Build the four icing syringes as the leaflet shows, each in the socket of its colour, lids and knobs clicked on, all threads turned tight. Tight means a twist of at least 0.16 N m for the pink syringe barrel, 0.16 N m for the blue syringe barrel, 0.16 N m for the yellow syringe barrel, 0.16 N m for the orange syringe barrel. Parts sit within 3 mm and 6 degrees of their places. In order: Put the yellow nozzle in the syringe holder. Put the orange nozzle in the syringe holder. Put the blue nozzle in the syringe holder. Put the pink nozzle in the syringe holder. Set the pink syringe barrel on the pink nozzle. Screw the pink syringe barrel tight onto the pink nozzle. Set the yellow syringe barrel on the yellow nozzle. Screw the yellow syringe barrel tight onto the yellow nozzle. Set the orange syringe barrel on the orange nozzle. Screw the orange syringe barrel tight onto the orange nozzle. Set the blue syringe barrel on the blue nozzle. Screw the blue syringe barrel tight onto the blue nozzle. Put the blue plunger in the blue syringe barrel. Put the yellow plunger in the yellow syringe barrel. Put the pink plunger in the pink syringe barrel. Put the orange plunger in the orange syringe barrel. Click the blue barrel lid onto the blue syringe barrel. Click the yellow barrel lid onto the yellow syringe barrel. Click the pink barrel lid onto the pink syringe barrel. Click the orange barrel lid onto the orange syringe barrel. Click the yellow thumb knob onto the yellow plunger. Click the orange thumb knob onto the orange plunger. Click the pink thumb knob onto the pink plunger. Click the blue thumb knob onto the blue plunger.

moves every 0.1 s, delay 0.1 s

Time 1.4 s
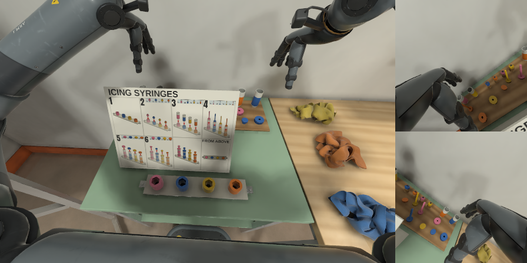C553 R561561348500600499505501600096t517487622i529606624m506607625r482607621e619551269 L458556362500600500494500400096t517513622i529394623m506393625r482393621e391553290

hold
B503500494
B510500479
R501500501 B519499460
R503502503 L503502503 B524499448
B524499449
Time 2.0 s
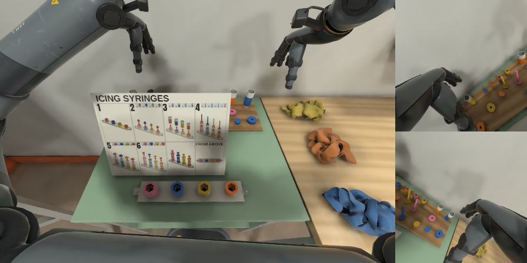C553 R562561348500600500505500600096t517487622i529606624m506607625r482607621e620551269 L458557362500600500494500400096t517513622i529394623m506393625r482393621e392553291

R502501500 L503500501 B519499461
L499498497 B511500480
R497497496
R496497497 L495498496
R497499499
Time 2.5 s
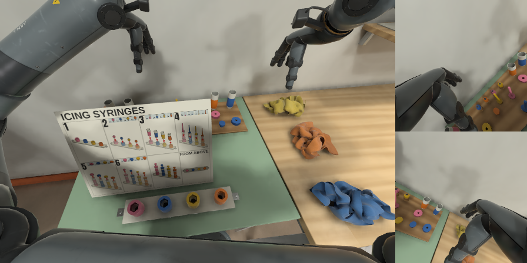C553 R561561348500600500505500600096t517487622i529606624m506607625r482607621e620551269 L458556362500600500494500400096t517513622i529394623m506393625r482393621e392553291

hold
hold
hold
hold
hold
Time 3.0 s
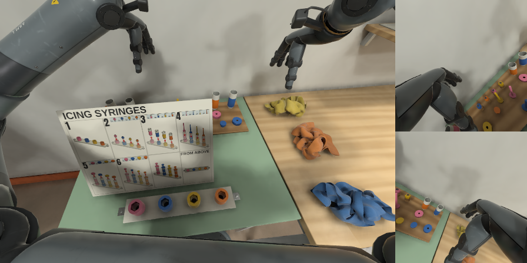C553 R561561348500600499505501600096t517487622i529606624m506607625r482607621e619551269 L458556361500600500494500400096t517513622i529394623m506393625r482393621e391553290

hold
hold
R499500500
R496500499500500502500
R490501497499500506500e500500499
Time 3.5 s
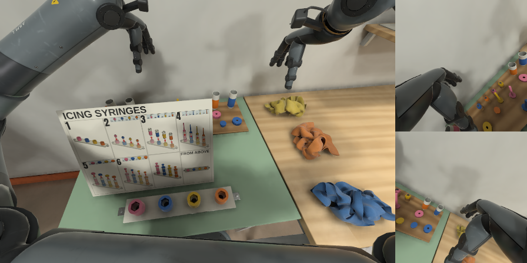C553 R560561347497600499505501600096t517487622i529606624m506607625r482607621e619551269 L458556361500600500494500400096t517513622i529394623m506393625r482393621e391553290

R484502496499500509500e501501500
R478502495498500513500e500501500
R471502492496500517500e501502500
R466501489495501520500e501501499
R462498487493502524500e501500499
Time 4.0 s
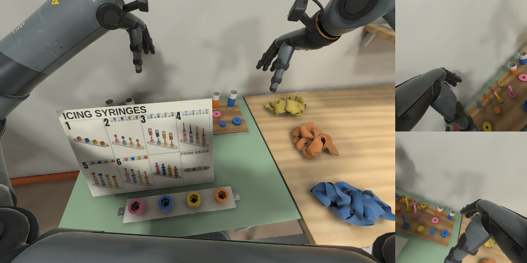C553 R546562343472596494505508600096t517487622i529606623m506607625r482607621e619551268 L458556361500600500494500400096t517513622i529394623m506393625r482393621e391553290

R459495485490503528500e502502497
R457491482487505531500e502504497
R456486480483507534500e501503498
R457479480478508537500e501503498
R461473481473510539500e502503496
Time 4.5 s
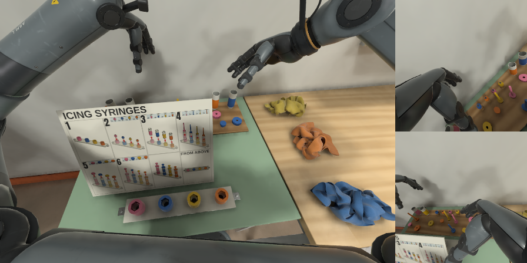C553 R518552332418552477502543590096t517487622i529606623m506607625r482607621e620553268 L458557361500600500494500400096t517513622i529394623m506393625r482393621e391553290

R466468485468512540500e501504498
R472464491463514541500e502504496
R480462499457515541500e502504496
R490463509451516541500e501503498
R498468518447516541500e501507497
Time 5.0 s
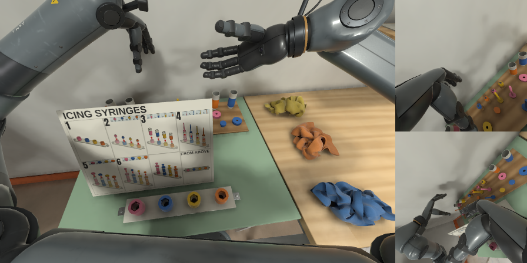C553 R507532332404475493474585546096t517487622i529606623m506607625r482607621e620554266 L458556361500600500494500400096t517513622i529394623m506393625r482393621e391553290

R507477528443517540500e501506497
R514488537439517539500e501504497
R520498543439517539500e502502496
R523503544441517538500e501501498
R527504542445518535500e501497498
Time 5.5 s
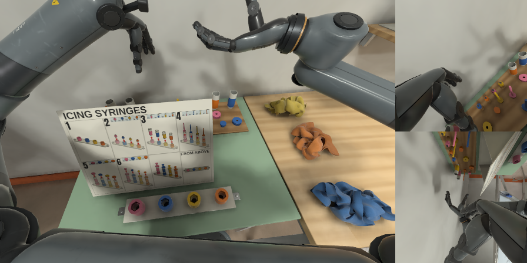C553 R516525354448452571418553477096t517487622i529606623m506607625r482607621e621555265 L458556361500600500494500400096t517513622i529394623m506393625r482393621e391553290

R529501537451519533500e502493499
R529501531455519530500
R526504525458518528500
R524509518459518526500e500488500
R521516510460517524500e500489499
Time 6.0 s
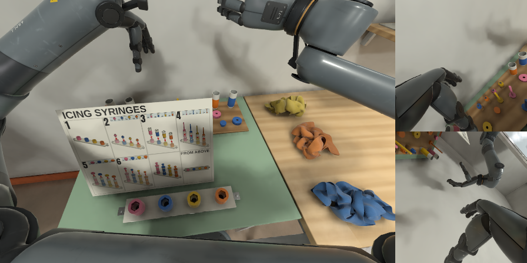C553 R533530371492513599402482495096t517487622i529606623m506607625r482607621e621549265 L458556361500600500494500400096t517513622i529394623m506393625r482393621e391553290

R516521502461516521500e499488500
R512524495462515518500e499488500
R508526488464514516500
R506526482466514514500
R504525478467513511500
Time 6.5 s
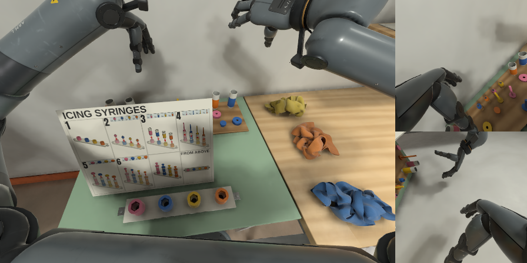C553 R540548365503577563420464547096t517487622i529606623m506607625r482607621e621543264 L458556361500600500494500400096t517513622i529394623m506393625r482393621e391553290

R502523475470511509500
R501521473472510507500
R500517473475509505500
R499515474478508504500
R500512475480507502500
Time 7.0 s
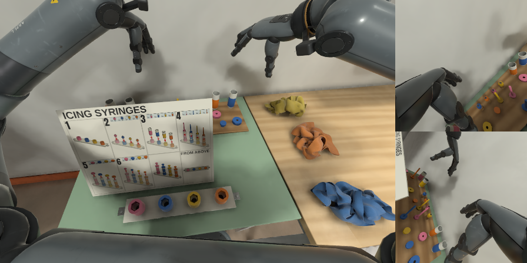C553 R540559348500598520434485573096t517487622i529606623m506607625r482607621e621540263 L458556361500600500494500400096t517513622i529394623m506393625r482393621e391553290

R500509478483506501500e499491499
R500507482487505501500e500493498
R500505486490504501500
R500504490493502500500
R500502495
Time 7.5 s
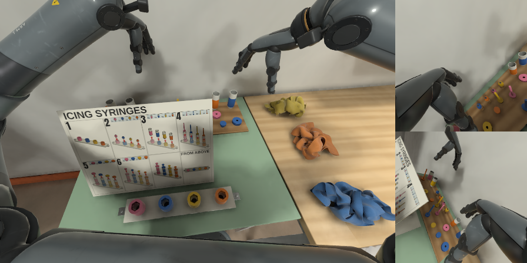C553 R540562339500600501440500580096t517487622i529606623m506607625r482607621e621538263 L458557361500600500494500400096t517513622i529394623m506393625r482393621e391553290

R500500498499500500500
hold
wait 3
Lm500508500r500502501
Lm500530495r502525501
Li500501500m500552475r505554485
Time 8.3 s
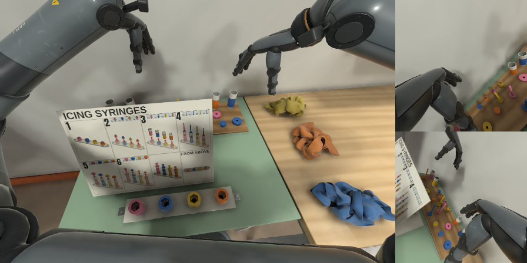C553 R540562339500600500440500580096t517487622i529606623m506607625r482607621e621537262 L458557361500600500494500400096t517513622i529394623m506399625r482395622e391553290

Lm500550455r504558459
Lm500529459r502536448
Lm500509477
hold
Lm500500498r500500495
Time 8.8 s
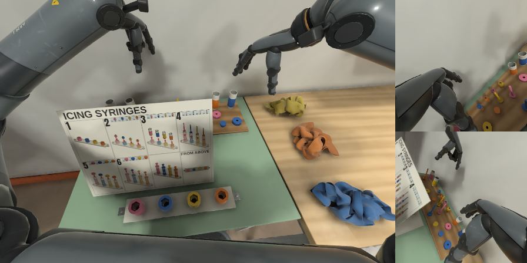C553 R540562339500600500440500580096t517487622i529606623m506607625r482607621e621537262 L458557361500600500494500400071t517513622i529395624m506456576r487459570e391553290

Lr500500498
Rm500491500r500498500
Rm500470495r502475501
Ri500499500m500448475r505446485
Rm500450455r504442459
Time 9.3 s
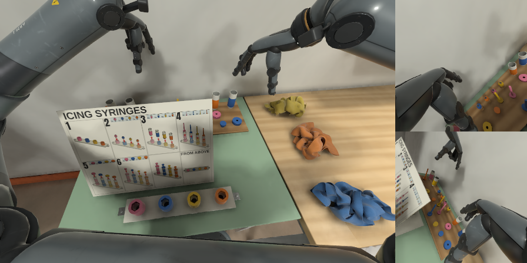C553 R540562339500600500440500580085t517487622i529605624m506572617r485576620e621537262 L458557361500600500494500400071t517513622i529395624m506456575r487459567e391553290

Rm500472459r502464447
Rm500491477r500488467
hold
Rr500500495
R499501501t500503501i499492502m500500499
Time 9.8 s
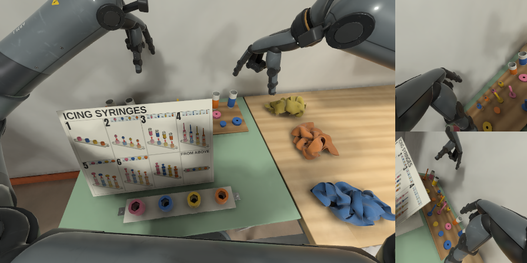C553 R540562339500600500440500580071t517487622i529605624m506544576r487540569e621537262 L458557361500600500494500400071t517513622i529395624m506456575r487459567e391553290

R497503503500499500500t500508502i499486502
R494505506500497500500t500512502i499485501
R490509511499495500500t500511501i499489500
R485513515499493500500t500511500i499490500
R479517521500490500500t500509500i499489500
